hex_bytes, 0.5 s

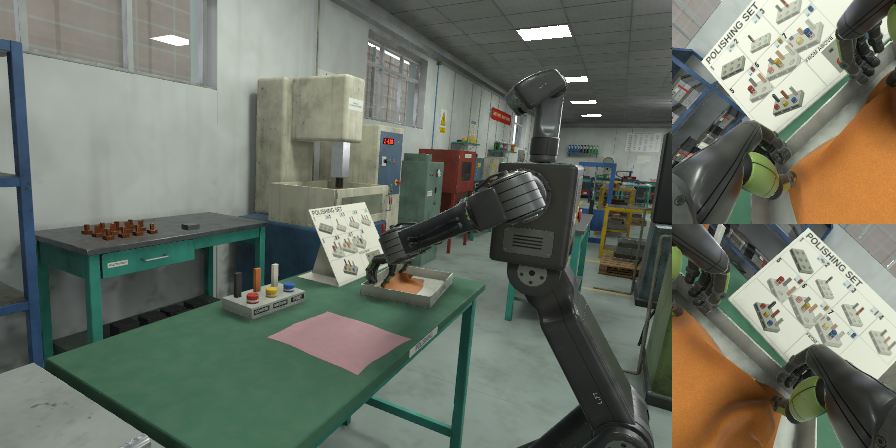R 257 432 1633, -22 97 9, -93 -24 27, 18, tips 15 30 124, 21 63 125, 4 64 125, -12 64 122, -28 66 109. L 172 436 1465, -22 97 10, 78 23 -58, 18, tips 15 -30 124, 21 -64 125, 4 -62 125, -13 -64 122, -28 -66 109. Base. Camera 472, 1 16 99, 100 -5 0

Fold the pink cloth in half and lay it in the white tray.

7E88ED594843812804AB38017D580080082C80080082C80080082C8007FF82C8007D271358F7BA8167FAA9C80082E8008007D38008007D38008007D48008007D4800800800800
